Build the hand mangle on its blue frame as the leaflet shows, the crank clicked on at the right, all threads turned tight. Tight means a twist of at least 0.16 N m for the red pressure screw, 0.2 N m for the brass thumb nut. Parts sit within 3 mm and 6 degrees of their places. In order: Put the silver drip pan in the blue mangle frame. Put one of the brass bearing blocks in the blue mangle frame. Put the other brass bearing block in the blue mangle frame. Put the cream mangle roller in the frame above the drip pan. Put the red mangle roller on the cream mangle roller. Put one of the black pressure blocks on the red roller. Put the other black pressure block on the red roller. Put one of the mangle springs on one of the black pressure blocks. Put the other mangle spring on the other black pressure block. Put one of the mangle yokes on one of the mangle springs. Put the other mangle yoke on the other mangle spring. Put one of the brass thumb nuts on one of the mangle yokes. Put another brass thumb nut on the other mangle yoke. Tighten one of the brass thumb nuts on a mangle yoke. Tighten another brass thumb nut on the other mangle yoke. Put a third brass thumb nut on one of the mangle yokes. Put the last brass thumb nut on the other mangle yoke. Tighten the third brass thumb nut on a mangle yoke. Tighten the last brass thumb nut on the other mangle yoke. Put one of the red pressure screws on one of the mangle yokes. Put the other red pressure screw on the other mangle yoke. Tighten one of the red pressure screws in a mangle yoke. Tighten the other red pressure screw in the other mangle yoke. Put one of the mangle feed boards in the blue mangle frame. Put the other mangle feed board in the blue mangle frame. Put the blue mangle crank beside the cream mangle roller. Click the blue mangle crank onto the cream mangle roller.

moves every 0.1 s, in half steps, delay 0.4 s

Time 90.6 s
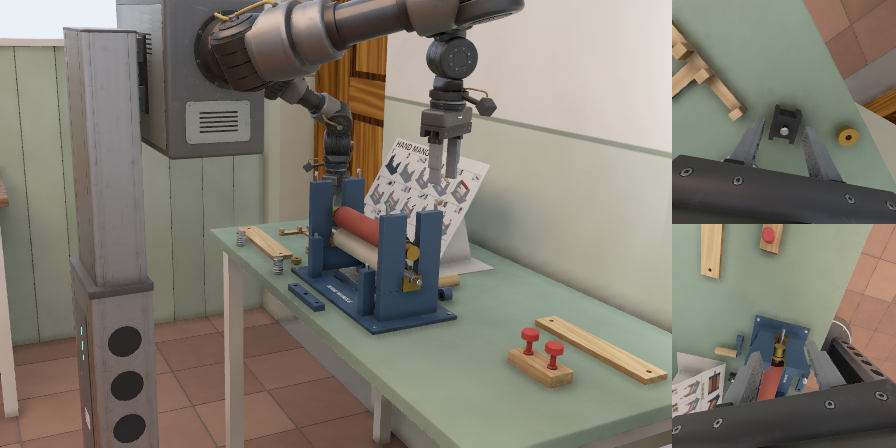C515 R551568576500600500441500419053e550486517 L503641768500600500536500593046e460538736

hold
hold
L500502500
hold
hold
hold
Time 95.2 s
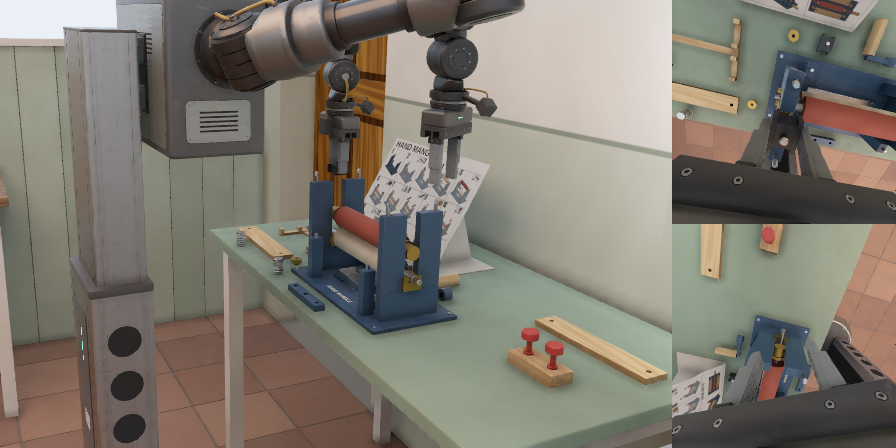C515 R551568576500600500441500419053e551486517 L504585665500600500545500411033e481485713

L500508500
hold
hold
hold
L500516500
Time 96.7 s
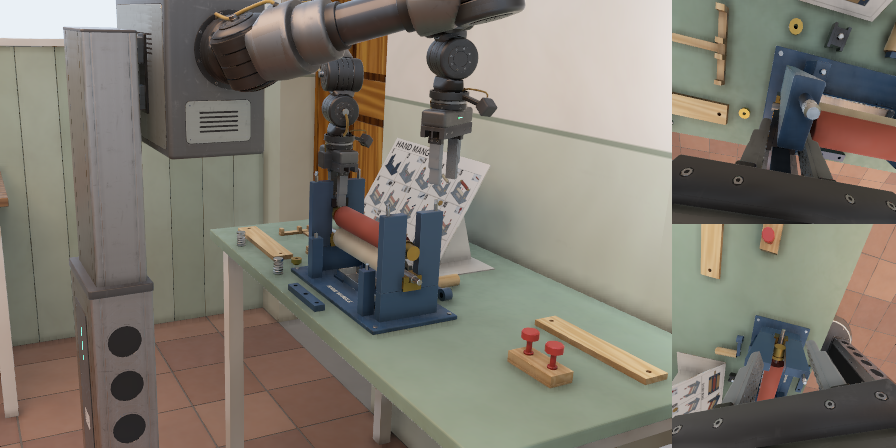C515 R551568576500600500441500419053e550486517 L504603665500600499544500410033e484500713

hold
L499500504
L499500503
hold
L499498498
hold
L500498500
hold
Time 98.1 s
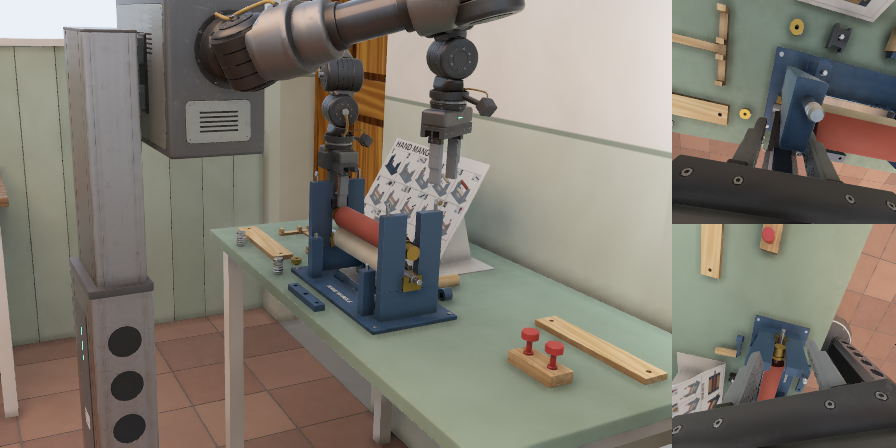C515 R551568577500600500443500418053e551485518 L503601666500600500544500410043e484498713

R488534620501460497500e517512625 L467396558500484500500
R490556613501462497500e515532624 L455410579501478502500
R492576606501464497500e511546619 L445428593499474503500
R492586600501466497500e508568611 L439456605498472501500
R493592596501468497500 L435478613500470500500
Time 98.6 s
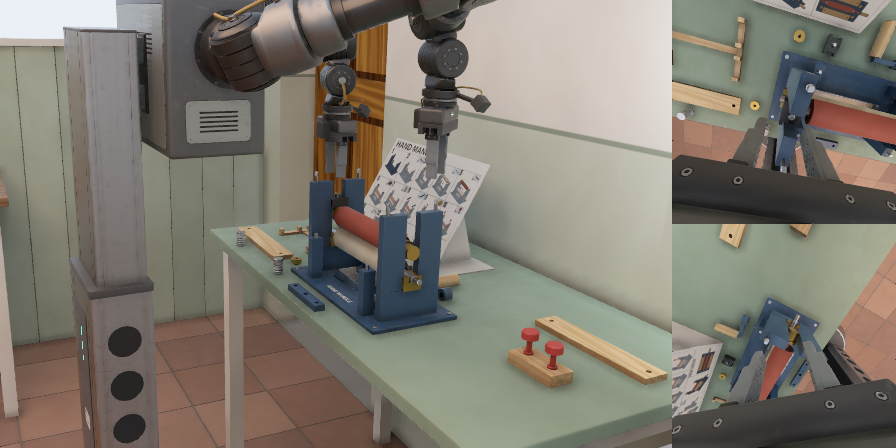C515 R549571599501600499466499406046e555479546 L500580671500600500549500413043e473479720

R492594594501468497500 L434492616501468502500
R494594593501468497500 L433498614501468502500
R493594591501468497500 L439500605501470502500e389516553
R493592591501468497500 L446500590502474499500e407514536
R494592589501468497500 L464500563502482499500e438512521
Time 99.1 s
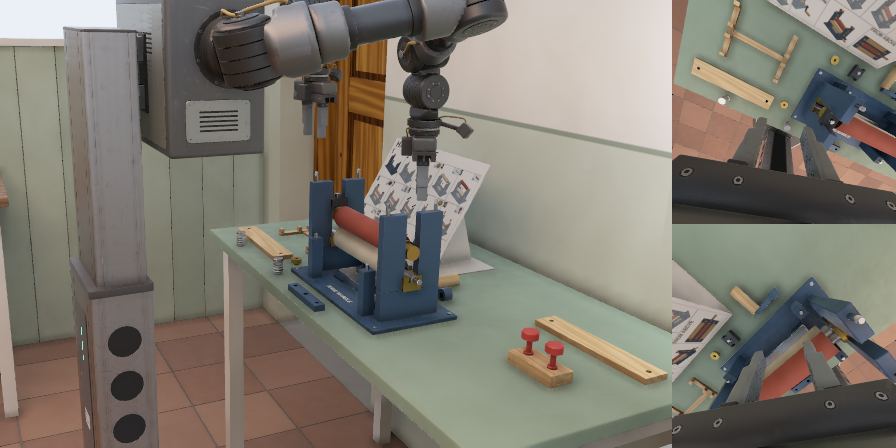C515 R546594628502600499500499400046e556495576 L484567700500600499571499429043e444473741

R496594588502470499500 L479500537501490502500
R497592577502474499500 L491500516501496502500
R498582562501478497500
R498560539503486497500
R498536520503492497500
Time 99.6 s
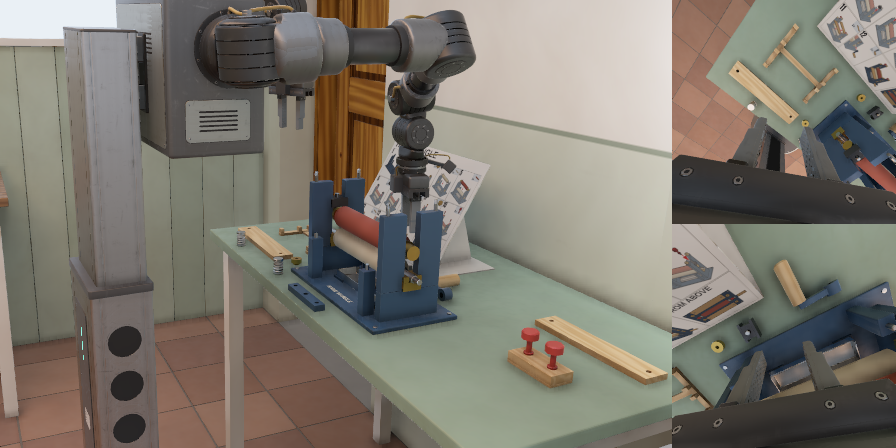C515 R544619653503600500529499404046e546515602 L472567721500600499583499445043e422477751

R502516506
R500506500
hold
hold
hold
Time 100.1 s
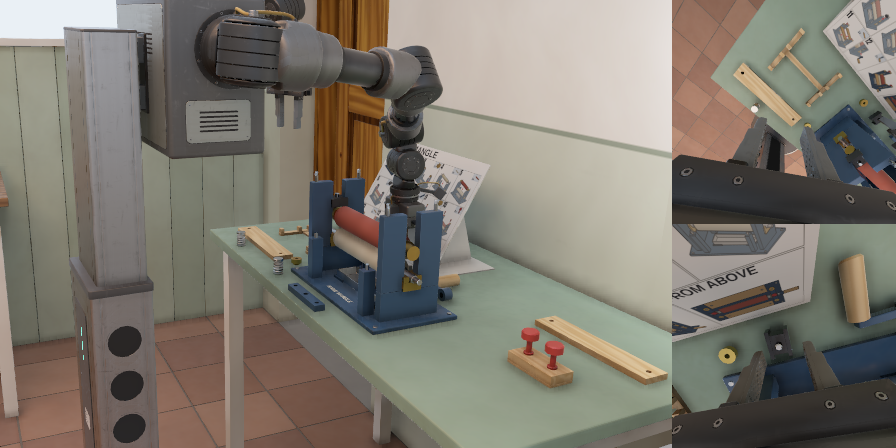C515 R543632662504600501540499408046e537526612 L471567722500600500584500445043e422477751

L500500500
R499504503500502500500
R496510508501504502500
R494526508501504502500e489536504
R498544505e484552503
R498550501
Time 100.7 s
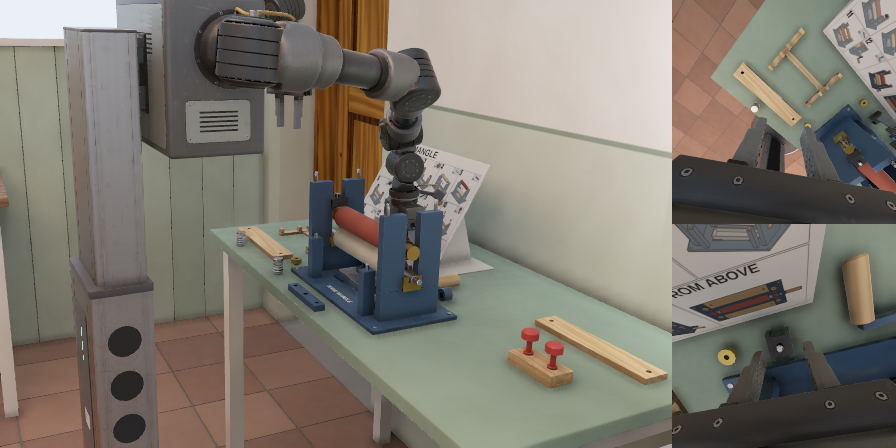C515 R544633662504600501540500408046e537527611 L472567722500600500584500445043e422477751

R500536500
R499520498500500500474
R499508498
R500504500
hold
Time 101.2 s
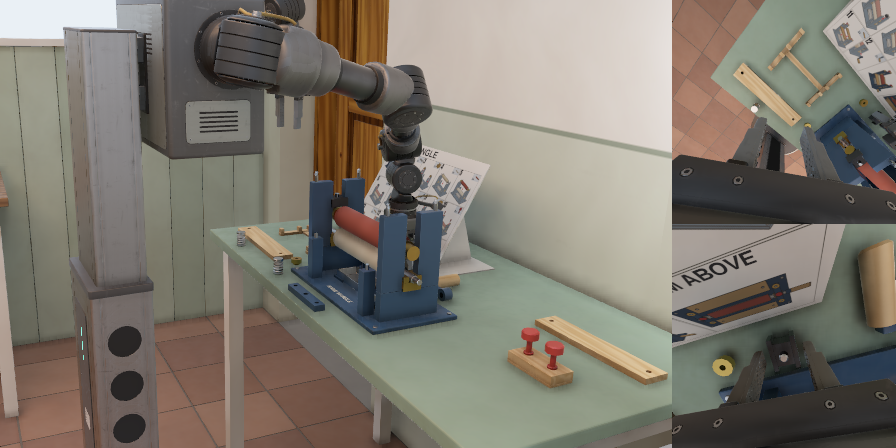C515 R543642664503600501538500408046e533537613 L472567722500600500584500445043e422477751

hold
hold
hold
hold
R502488493
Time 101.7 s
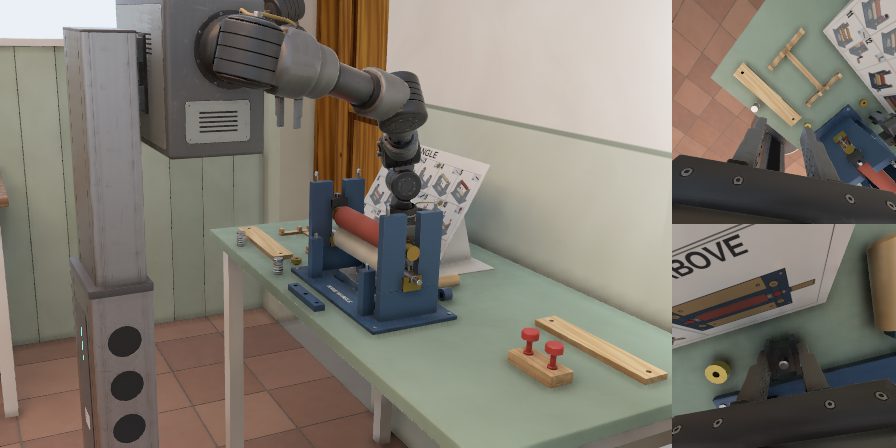C515 R543643664503600501538500408032e532538613 L472567721500600500584500445043e422477751

R507468483
R513440464500502500500
R519416445
R524404428500502500500
R525402419
R526402415499504503500
R528402414e545418409
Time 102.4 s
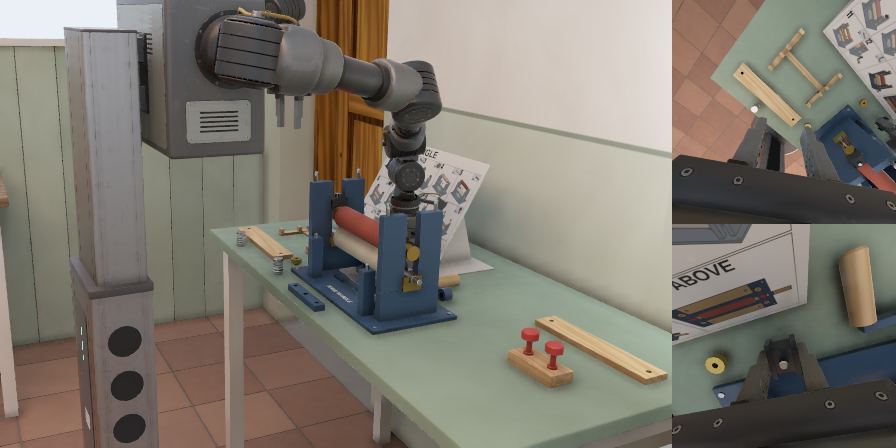C515 R545632657504600502537500407032e542528605 L472567722500600500584500445043e422477751

R528404414e534416408
R527404413498502501500
R527402413498504501500
R528404416
R526412421
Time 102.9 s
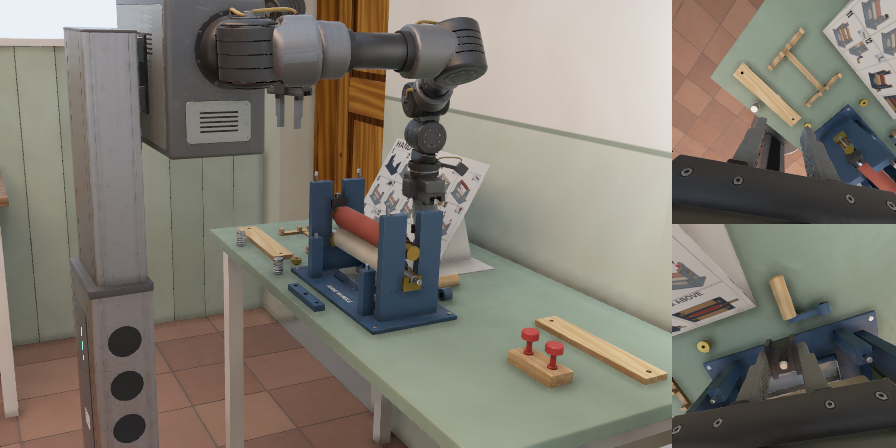C515 R553604633504600502535500406032e555507581 L472567722500600500584500445043e422478751

R521422432498502501500
R514444453
R508466474
R504484488
hold
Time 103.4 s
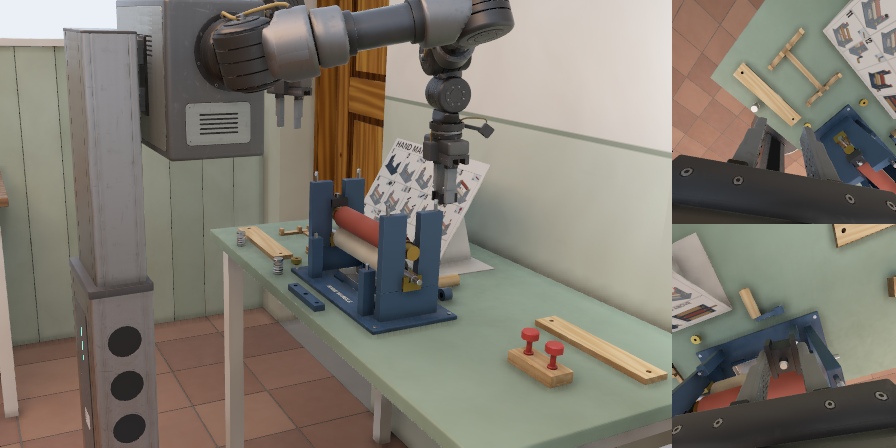C515 R559584614504600501533500406032e558490557 L472567721500600500584500445043e421478751

hold
hold
B499500501
B490500509
B476500523
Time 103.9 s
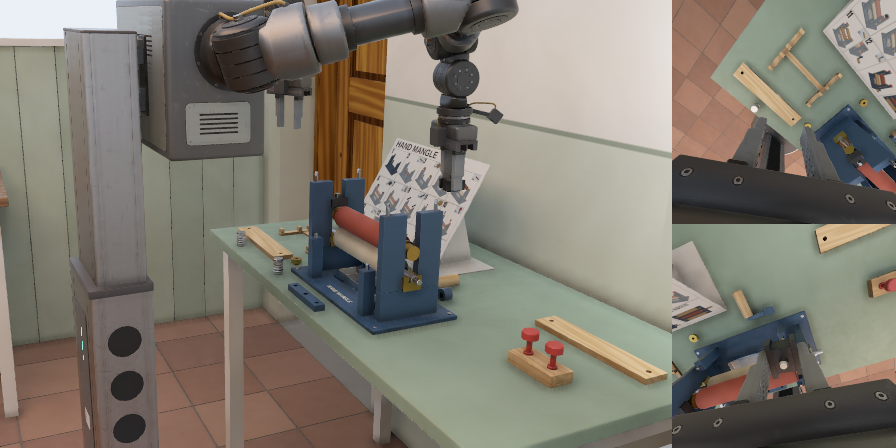C515 R561579611503600501533499406032e557487553 L472567722500600500584500445043e421478751

R491494503 L489498499 B461499534
B454499537
B456499536
R496494493502500499500 B465500527
B481501513
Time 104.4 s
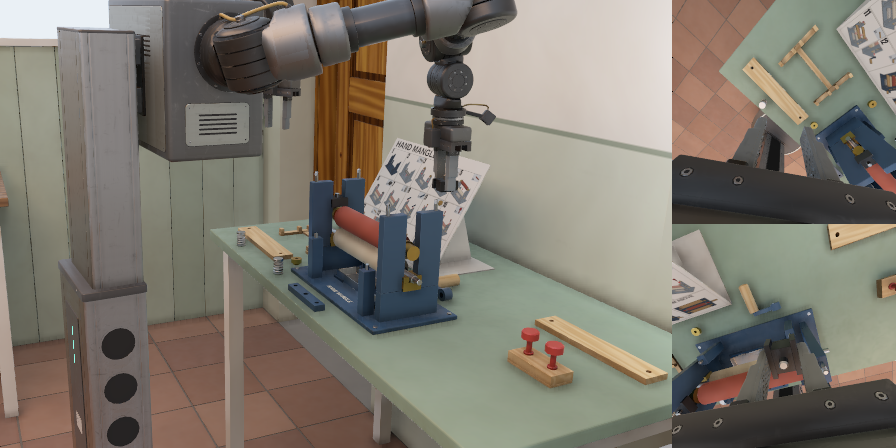C515 R550580619502600500541499409032e552487559 L451567721499600499588500453043e402478746

R520512502 L521506506
hold
hold
hold
hold
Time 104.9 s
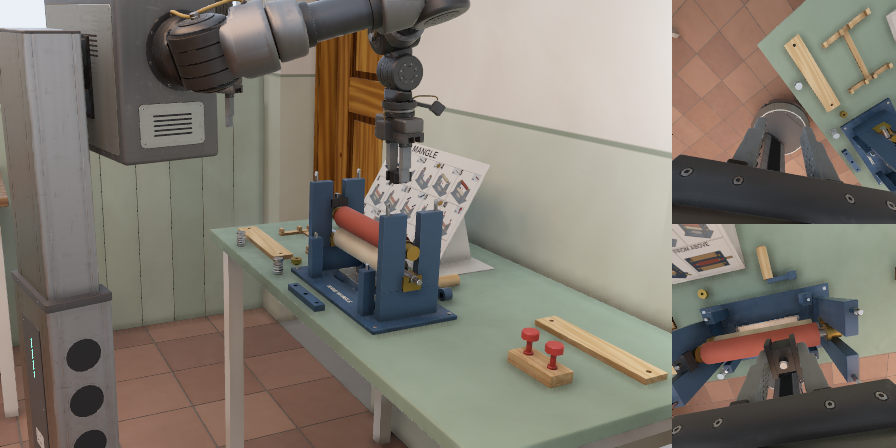C515 R536578619504600502547500412032e542487562 L431566714501600500591499459043e377478736

hold
hold
hold
hold
hold
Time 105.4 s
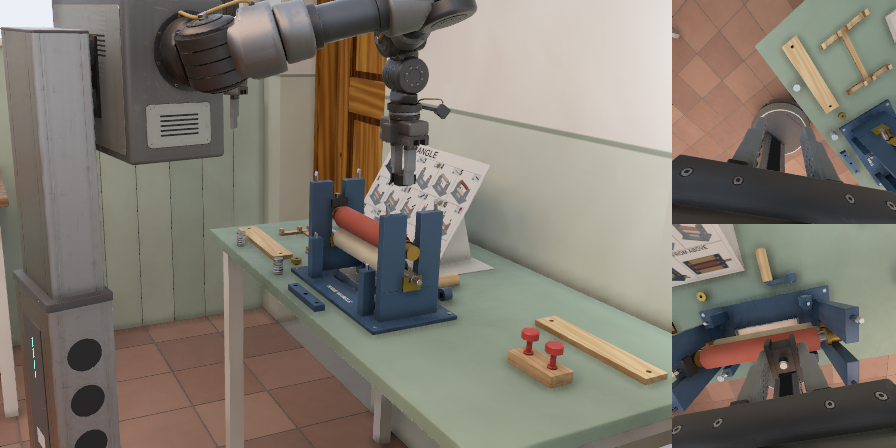C515 R536579620503600502548500412032e543488563 L430566715501600500591499459043e377478736

R496494482 B500500500
R500494462
R506496432500502500500
R509498408500504500500
R508508400500504500500
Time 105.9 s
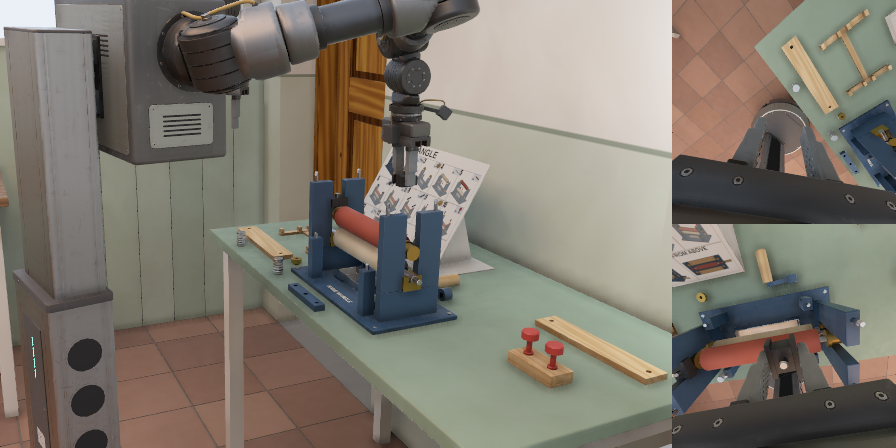C515 R537579619503600501548500412032e543488562 L431567715500600500591500459043e377478736

R505518410500504500500
R503520440
R500518468
R501510489
hold
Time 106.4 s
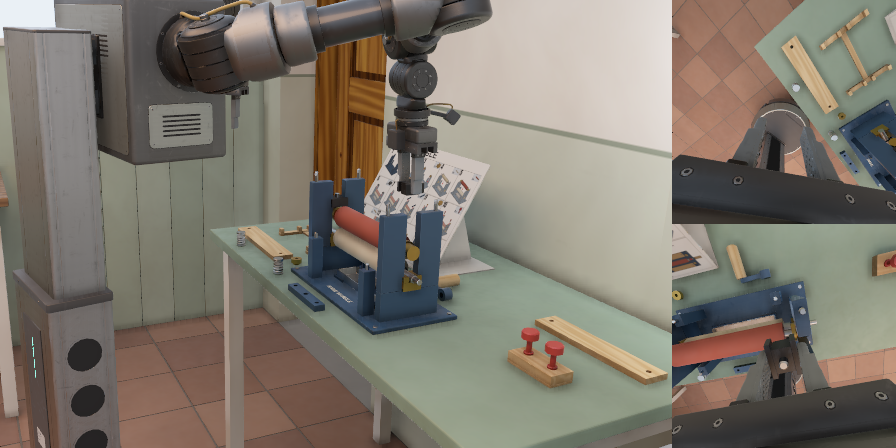C515 R539581596503600502545500411032e545490540 L432567715500600500591500459043e377478736

hold
hold
hold
hold
R501508502
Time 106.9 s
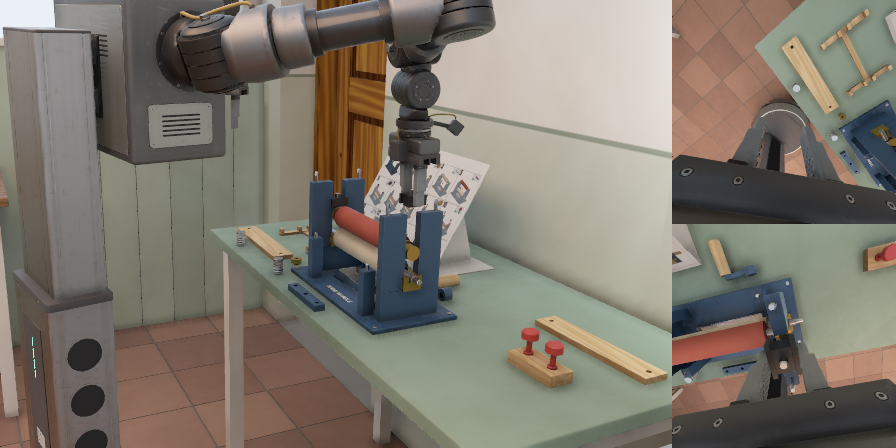C515 R539583593503600501545500411032e545492536 L432567715500600500591500459043e377478736

R501518502501502502500e501506504
R500522500
R500518500
R497516499
R500512500
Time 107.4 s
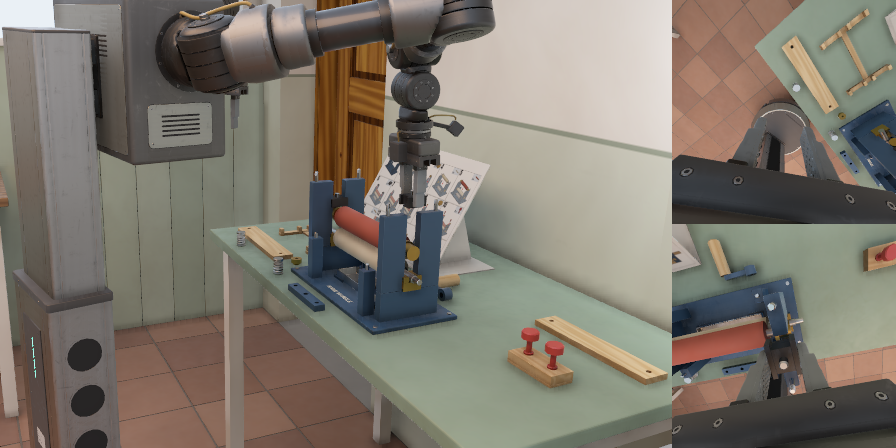C515 R539585593503600501544500410032e546493537 L432567715500600500591500459043e377478736

R500506500
hold
hold
R498518501
R498538501
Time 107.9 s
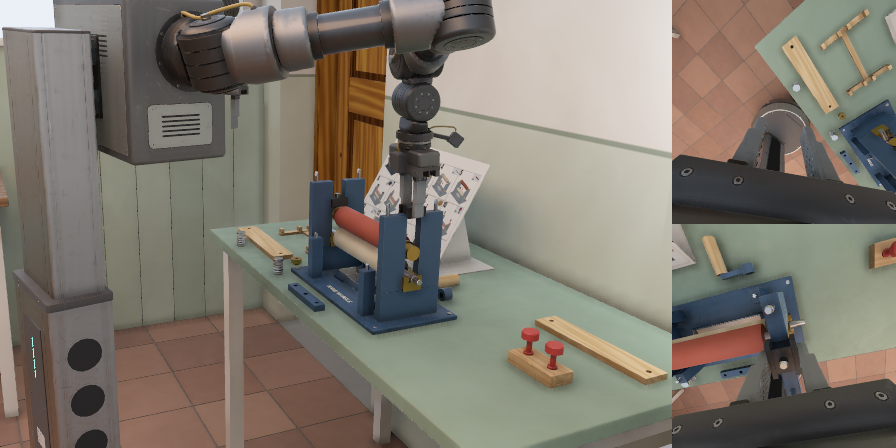C515 R539589593503600502544500410032e546495537 L432567715500600500591500459043e377478736

R501554497
R501558497
R501546497
R501528497
hold
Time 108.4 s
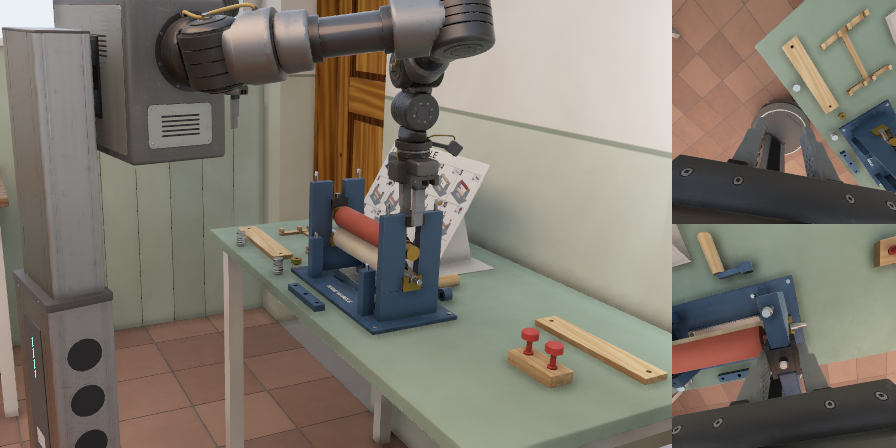C515 R539598593502600502544500410032e547500539 L432567715500600500591500459043e377478736

hold
hold
hold
R499502498500500500510
hold
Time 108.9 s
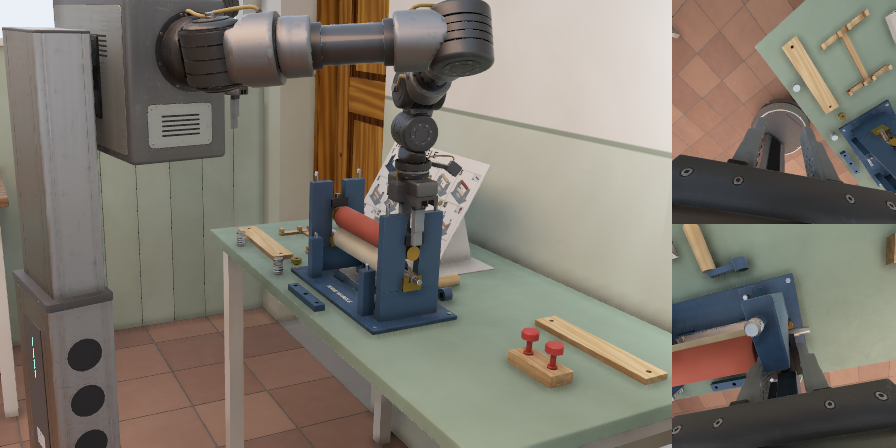C515 R539603593503600502544500410032e548504539 L431567715500600500591500459043e377478736

hold
hold
R500498500
hold
R500498500
R500498500
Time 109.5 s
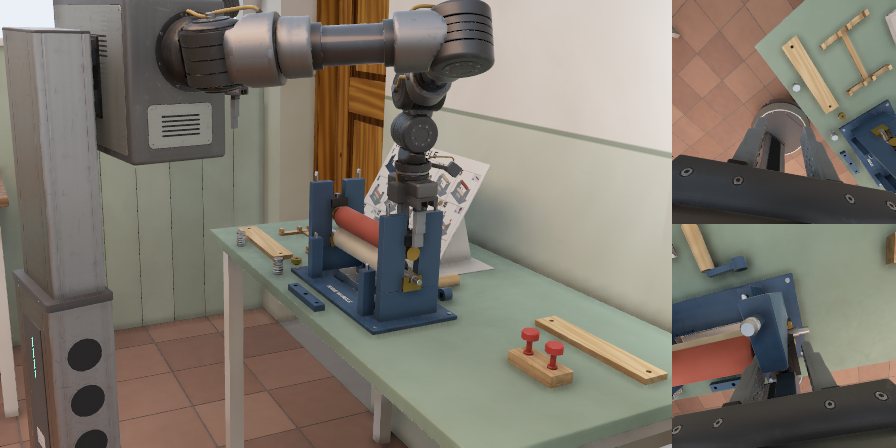C515 R539603593503600502544500410042e548505539 L432567715500600500591500459043e377478736

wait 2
R500482500
R498458501500500500495e496466495
R495426504
R488404508498498501500
R472410524498494501500
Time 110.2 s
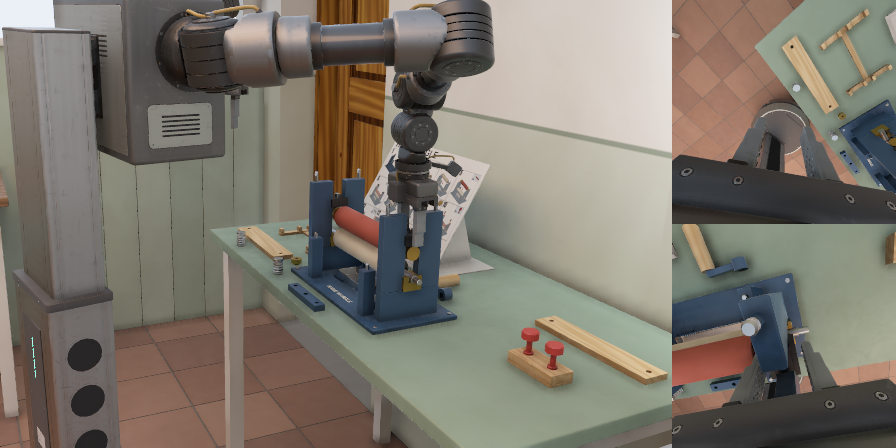C515 R540601593503600502544501410042e547504539 L432567715500600500591500459043e377478736

R454434543498490501500
R430462568498484501500e491466585
R413484587498480501500e489476611
R401496595499478503500e479480630
R398500596499478503500
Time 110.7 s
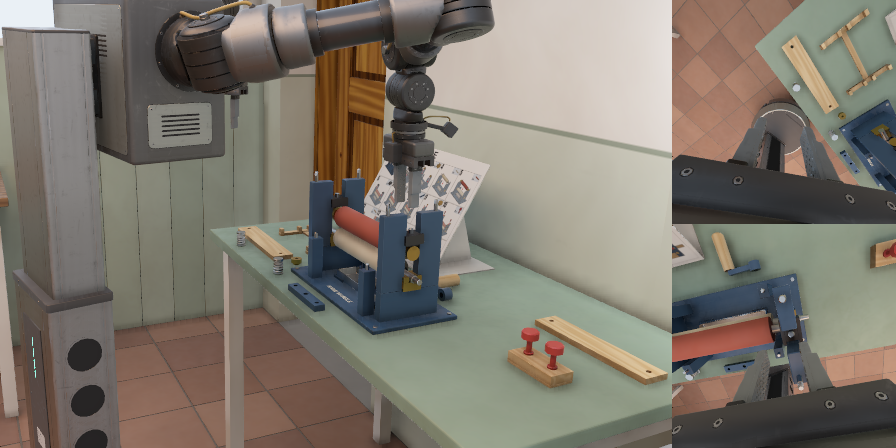C515 R534582598503600502548500412037e545490542 L431567715500600500591500459043e377478736

R399500594499478503500
R401502593501480502500
R401514593501480502500
R404532590501480502500e440520620
R410556584501480502500
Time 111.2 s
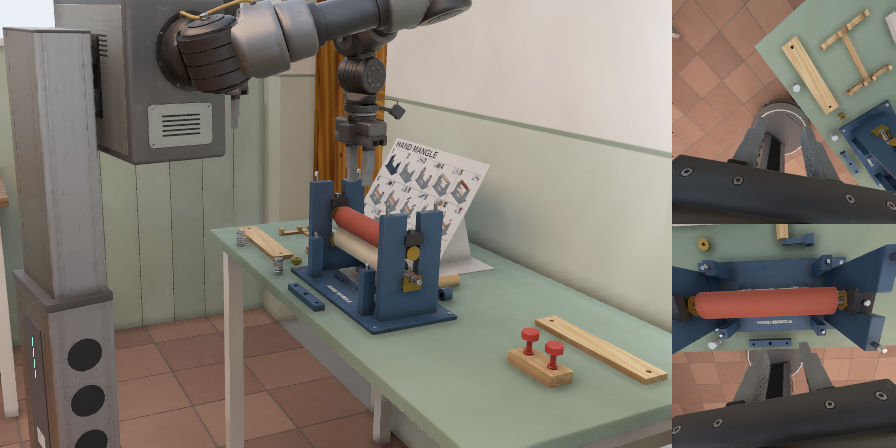C515 R506580625501600500565499424037e539485575 L431567715500600500591500459043e377478736

R419574578500482500500
R425590572500484500500
R435598562500484500500
R443610555501486502500
R454618545503490501500
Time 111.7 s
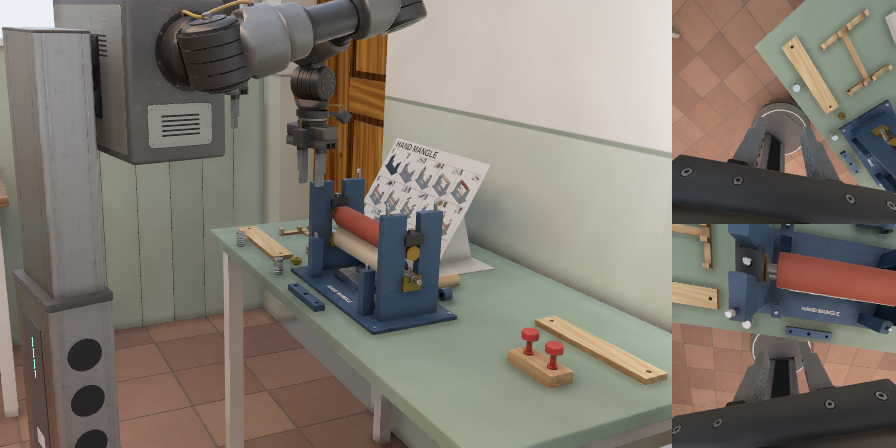C515 R482593647500600500577499437037e523494607 L431567715500600500591500459043e377478736

R474618528502494499500
R490610514e474598511
R499580504e490578497
R504548499e499552492
R505522496e504526492
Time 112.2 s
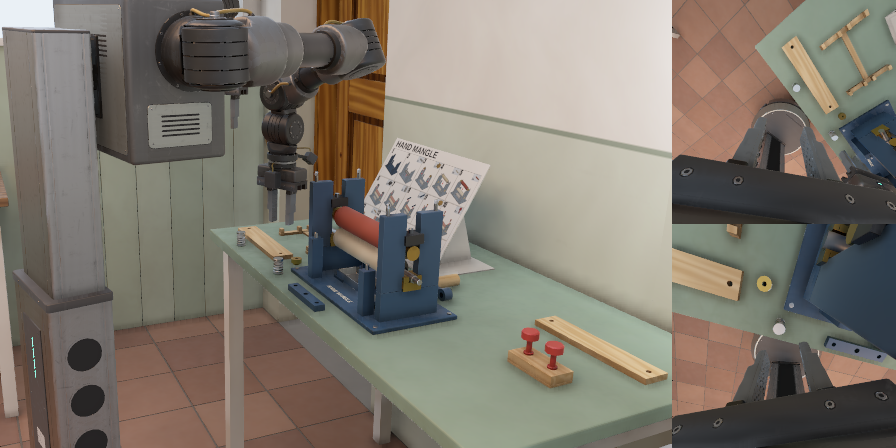C515 R470619659500600499583500444037e508518623 L431567715500600500591500459043e377478736

R503508497502500499500e504512494
hold
hold
R502508499
R499518498
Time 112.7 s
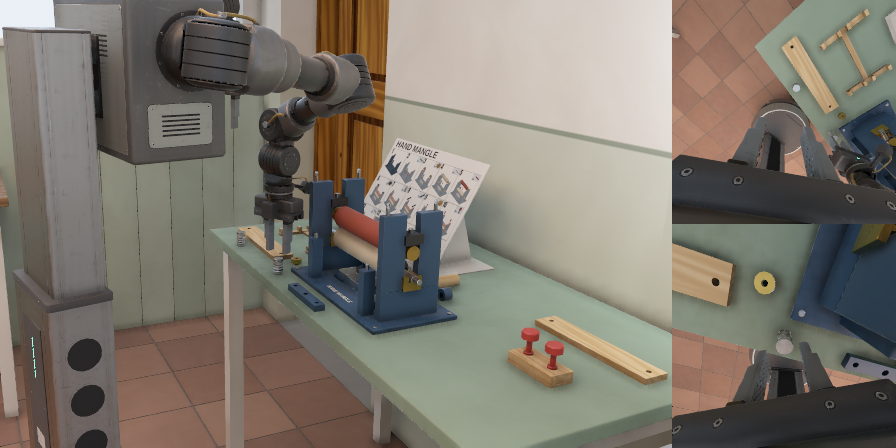C515 R470631659500600500583500445037e506530622 L432567715500600500591500459043e377478736

R499530498e496532495
R500536500e495546491
R500532500
R500520500500500500473
R500510500
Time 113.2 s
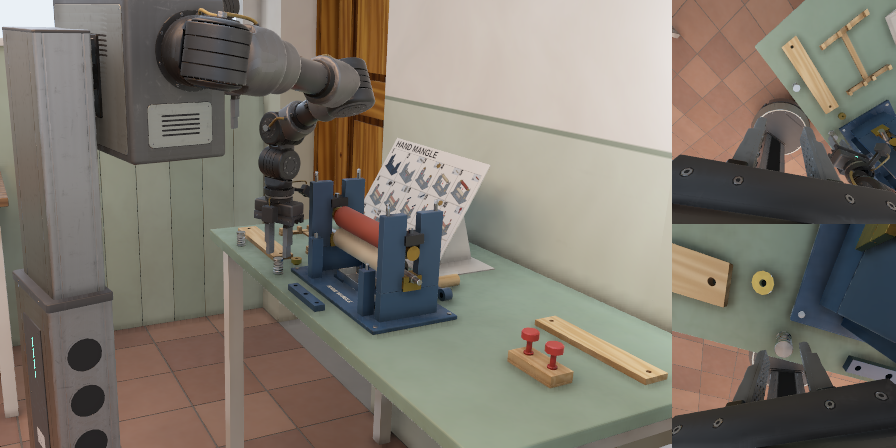C515 R470636659500600500583500445037e506533621 L431567715500600500591500459043e377478736

hold
R499502498
hold
hold
hold
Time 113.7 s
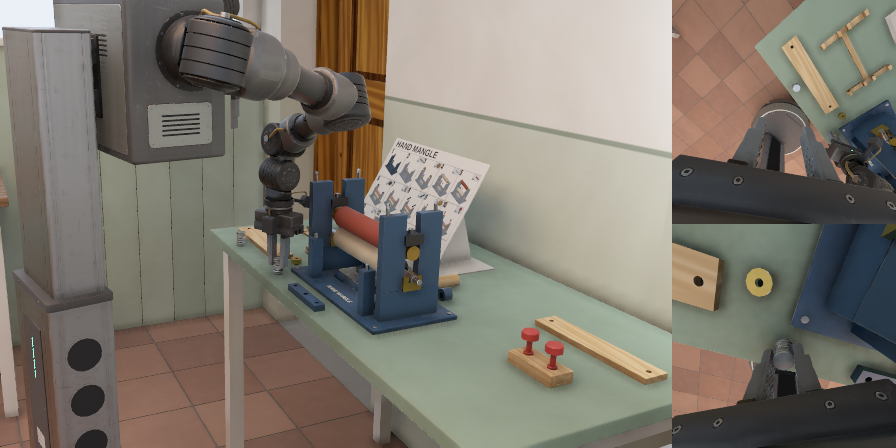C515 R470639659500600500583500444022e505539620 L431567715500600500591500459043e377478736

hold
R500486500
R500466500
R502430499
R503400497
R511382488500502500500
R522380478500506500500e536400488
R538384464500508500500e545386472 Le500502500
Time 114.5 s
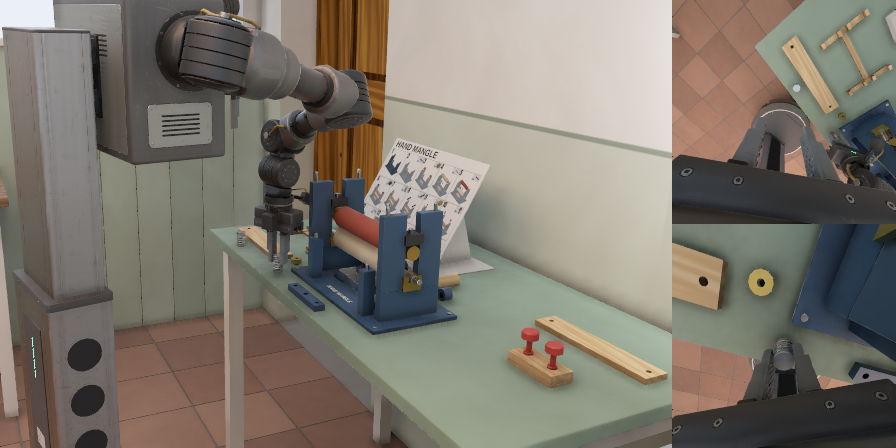C515 R470632659500600500583500444022e507534620 L432567715500600500591500459043e377478736

R553392450498510501500e546380457
R562398441498514501500e551394440
R567404435498514501500e556410424
R568410432498514501500
R573414430498516501500e548418405
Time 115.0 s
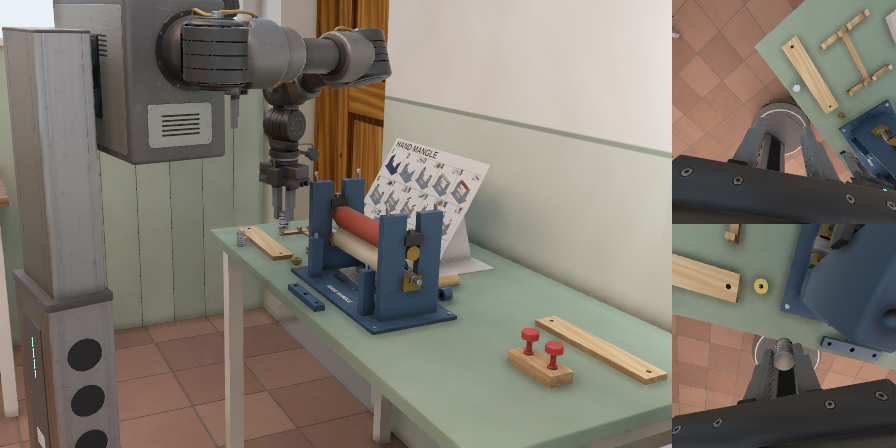C515 R476605654500600501581500441022e518507614 L431567715500600500591500459043e377478736

R578428427498518501500e543420397
R585444420498518501500e542440388
R589468415498520501500e545470383
R596484410500520500500
R595496408500520500500
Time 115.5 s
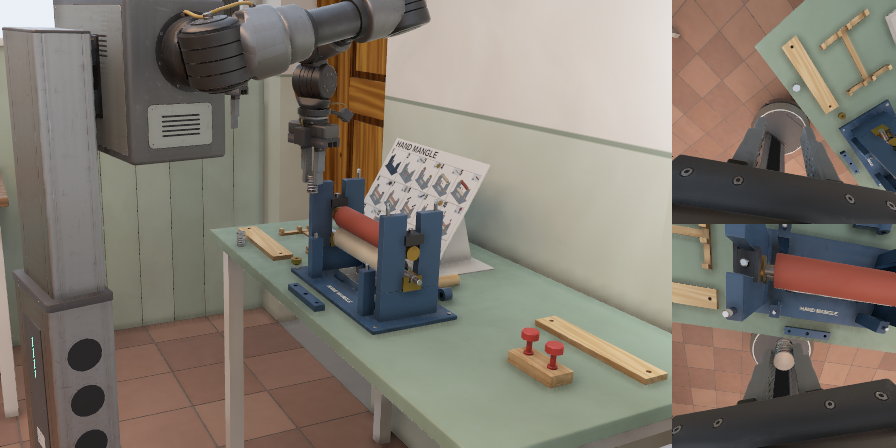C515 R494581637500600501572500430022e531485591 L432567715500600500591500459043e377478736

R596498410500520500500
R594500411498520501500
R591502414497520499500e512510392
R577512427499518498500e504510414
R559524444499514498500
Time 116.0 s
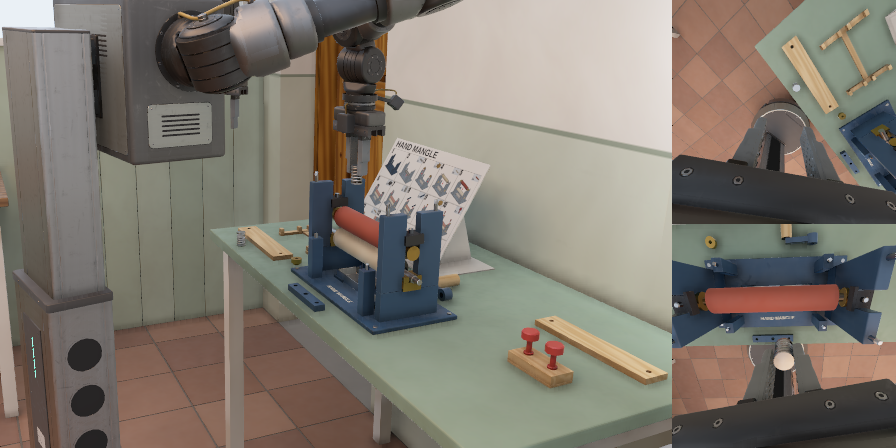C515 R521575611500600501557501418022e542483558 L432567715500600500591500459043e377478736

R537528466499508498500
R520524485
R507514496500502500500
hold
hold
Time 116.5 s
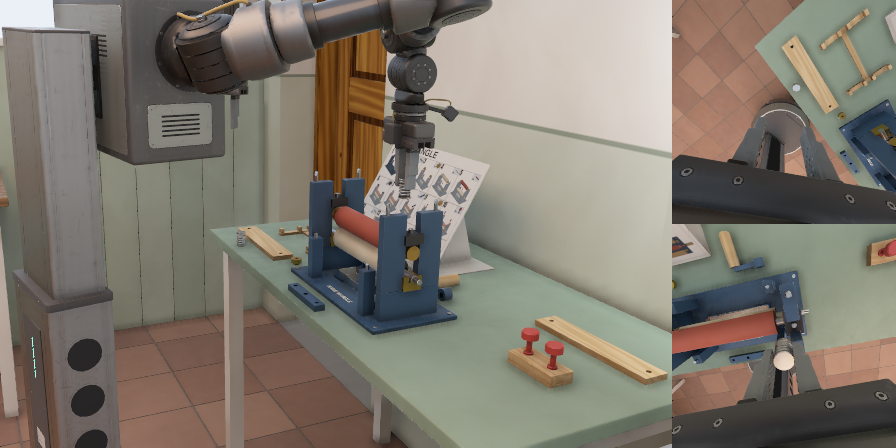C515 R539579594500600500545500411022e544487538 L432567715500600500591500459043e377478736

hold
R500512500
R500528500
R500542500
R500546500
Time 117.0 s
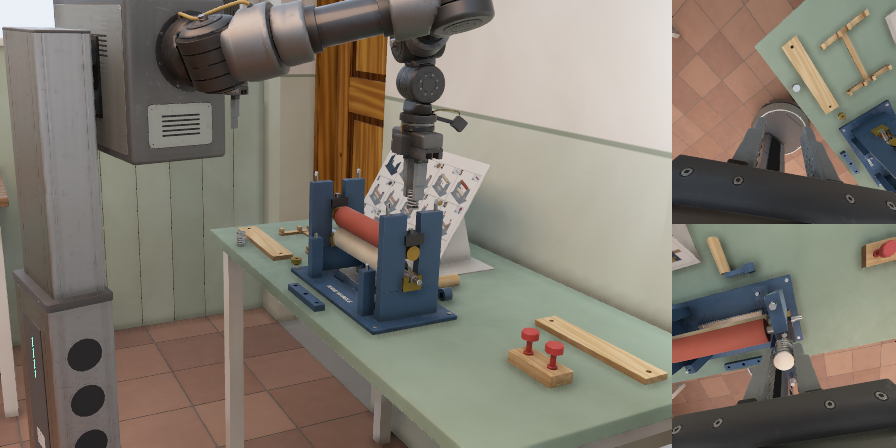C515 R540581593500600500544500410022e545489537 L431567715500600500591500459043e377478736

R502538499
R500524500
R498516501
R500514500
hold
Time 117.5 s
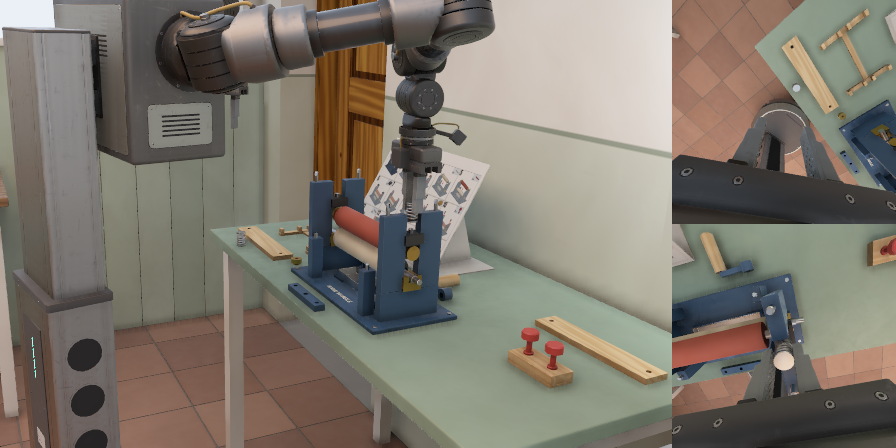C515 R540590594500600500544500410022e546495539 L432567715500600500591500459043e377478736

hold
hold
R499500498500500500512
hold
R498498501
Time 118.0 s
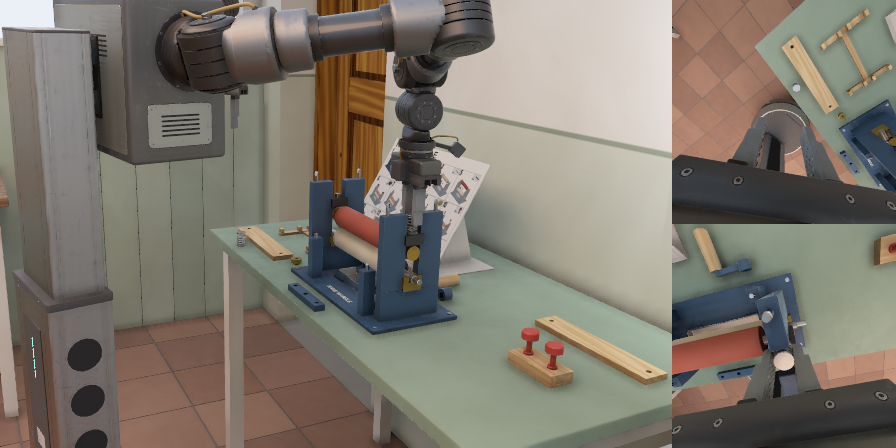C515 R540593594500600500544500410022e547497539 L432567715500600500591500459043e377478736

hold
hold
hold
hold
hold
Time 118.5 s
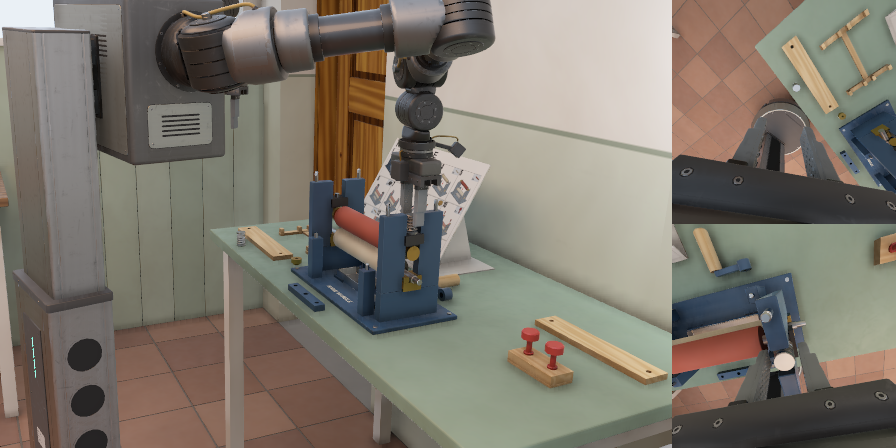C515 R540593594500600500544500410034e547497539 L432567715500600500591500459043e377478736

R499484498 L502514499
R496464495500498500500 L504532499500502500495
R488438483500496500500 L506562498500504500500
R477418470500494500500e483446457 L509586497500506500500
R470414462500492500500e479442450 L515606495500508500500
R469420460500492500500 L520614495502510499500
R480444473 L521618495501510497500e546592510
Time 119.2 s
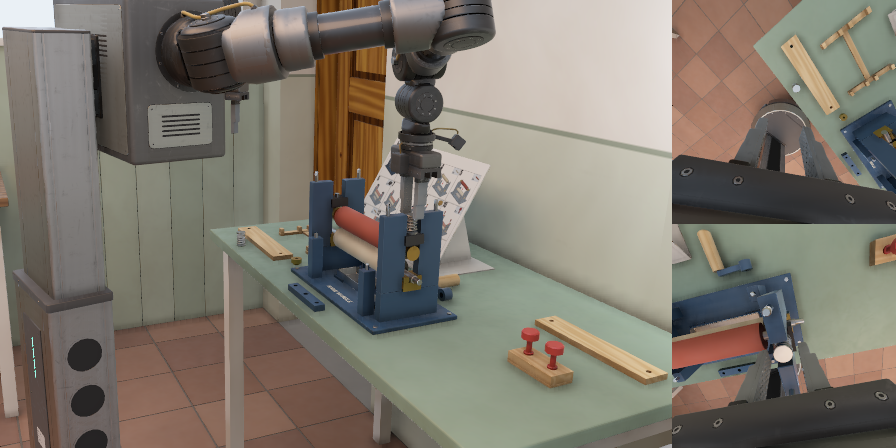C515 R539586592500600500545500411034e546493536 L432574715500600500591500458038e380482738

R491466486498498501500e487470487 L523620494499512498500
R497484497 L521620495499512498500
L520616497502510499500
L516606497502508499500
L511590496501506497500
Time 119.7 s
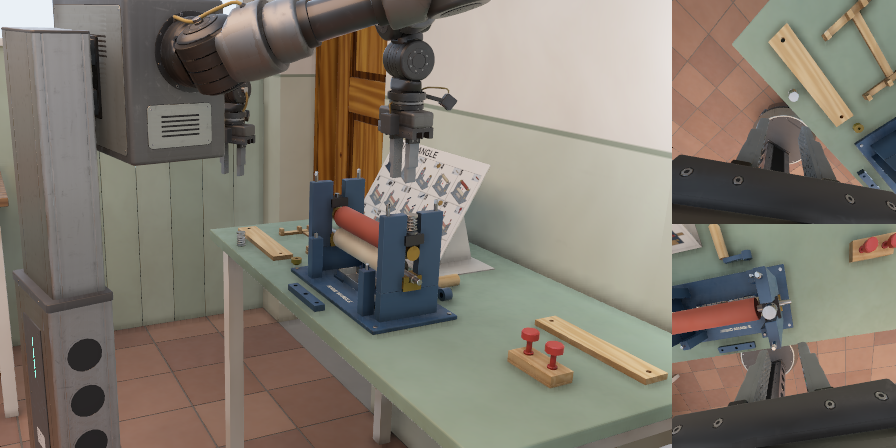C515 R533568584501600500550500413034e541482526 L438607713500600499586500449038e393503740

L508562497501504497500
L504536499
L502514499
hold
hold
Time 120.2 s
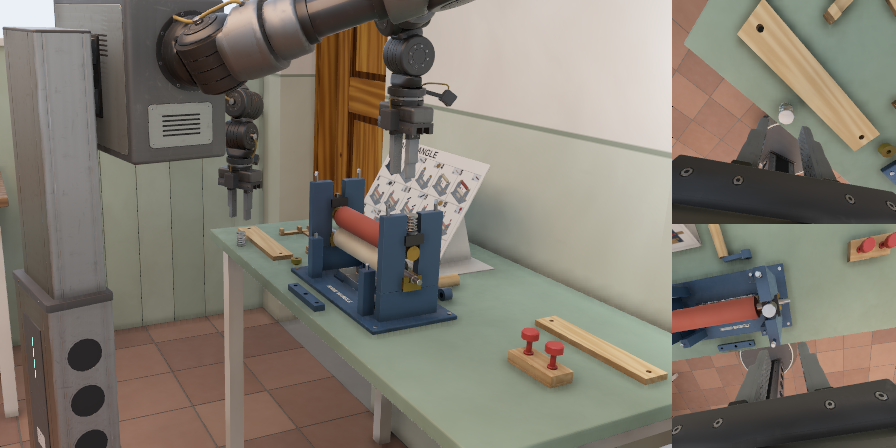C515 R533568584500600500550500413034e540480526 L441629713500600500583500445038e401521739

L499508498
L501518497
L499530498
L500536500
L500532500
L500520500500500500473
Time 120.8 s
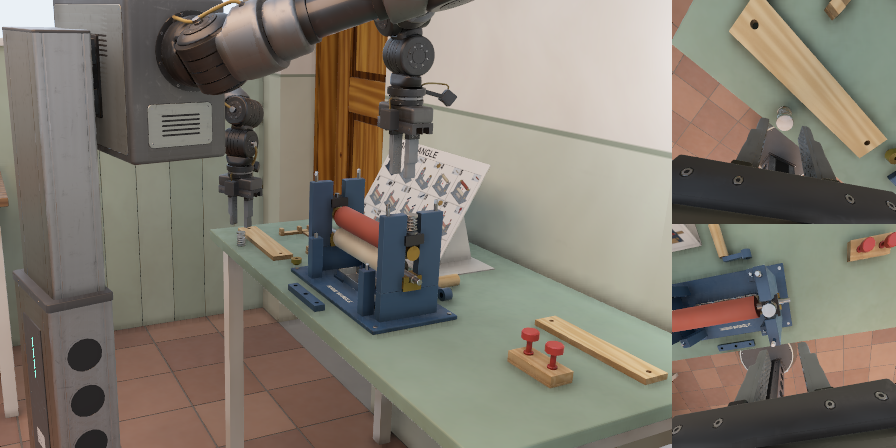C515 R533568584500600500550500413034e540480526 L441632712500600500583500445038e402524738

L500510500
hold
hold
hold
hold
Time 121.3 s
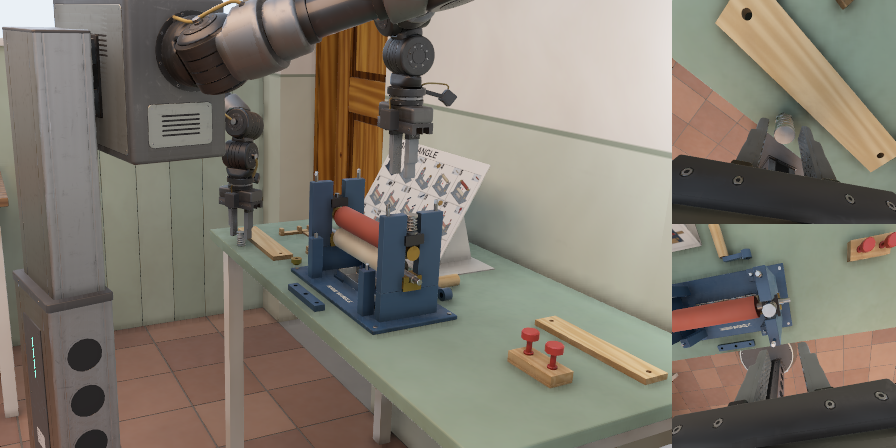C515 R533568584500600500550500413034e540480526 L441639712500600500583500445038e403528737

hold
hold
hold
hold
L500502500
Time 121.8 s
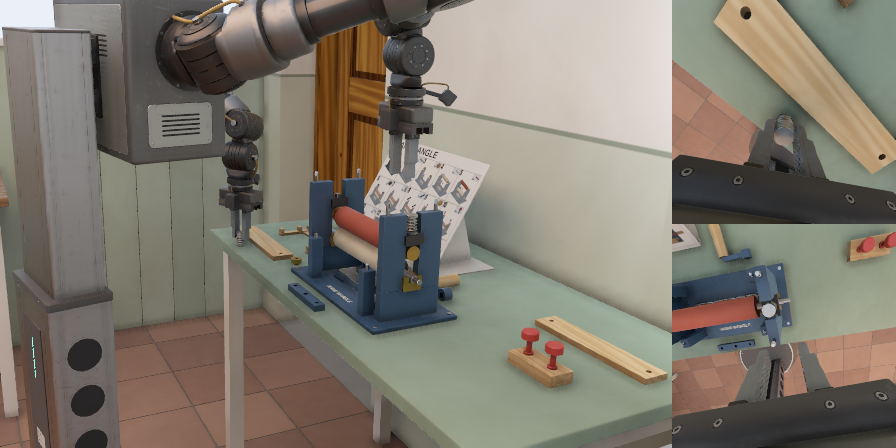C515 R533568584500600500550500413034e540480526 L441639712500600500583500445023e403528737

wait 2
L506488494500502500500
L515470488500504500500
L532444476500508500500
L548422462498512501500
L560412452500514500500
L569408447500516500500
L572408446500518500500
L572408446500518500500
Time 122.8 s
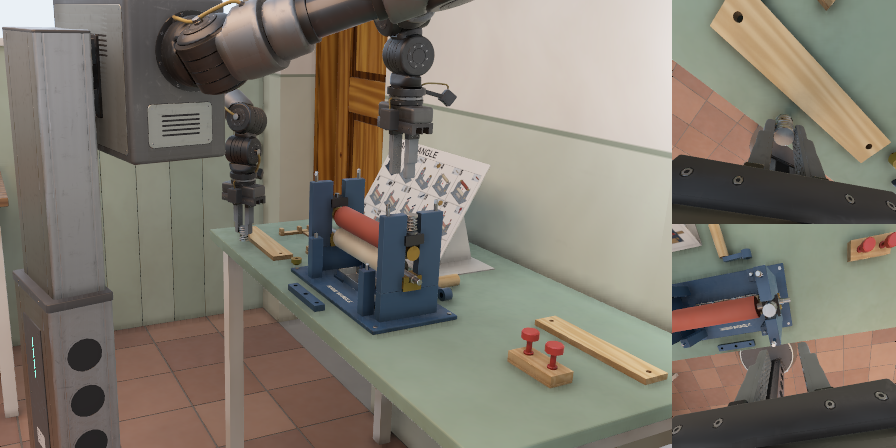C515 R533568584500600500550500413034e540480527 L448629708500600500580500440023e408522736

L570410446500518500500
L572408446500518500500e564428451
L572408444501516502500
L574408443501516502500
L575414442500518500500
